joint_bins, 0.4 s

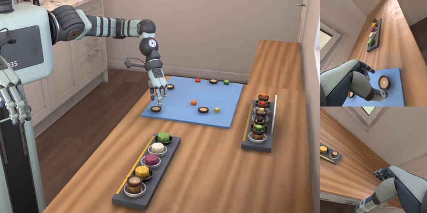R joints 151 43 51 109 64 -9 -28, 510 -234 285, 0 0 -100, 100 0 0, 81, tips 13 -10 103, 18 89 104, 3 90 105, -11 90 102. L joints 139 112 48 128 66 7 -96, 360 364 50, 0 -1 -100, -91 41 -1, 36, tips 13 -6 105, 12 -73 106, 5 -36 62, -8 -34 55. Torso joints 753. Base. Camera 1221 -558 639, -61 66 -43, 74 67 0

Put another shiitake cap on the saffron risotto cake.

128 128 128 128 128 128 128 255 128 128 128 128 128 128 128 128 128 128 128 128 126 131 121 126 120 132 121 99 128 125 128 128 130 128 128 128 128 128 128 128 128 128 128 128
